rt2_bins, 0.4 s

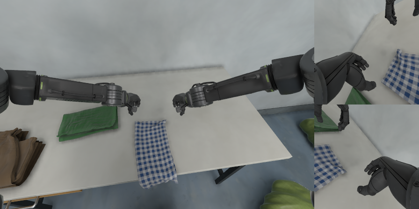R 559 -102 937, 0 0 -100, 93 38 0, 43, tips 12 12 104, 17 67 105, 3 67 105, -11 68 102, -23 70 92. L 562 107 936, 0 0 -100, -93 37 0, 43, tips 13 -12 104, 18 -67 105, 3 -67 105, -11 -68 102, -23 -70 92. Base. Head 0 49. Camera 133 -1 1461, 66 0 -75, 0 -100 0

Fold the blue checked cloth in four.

0 128 128 128 128 128 128 119 128 128 128 128 128 128 128 128 128 128 128 128 128 128 128 128 128 128 128 128 128 119 128 128 128 128 128 128 128 128 128 128 128 128 128 128 128 139 111 149 128 128
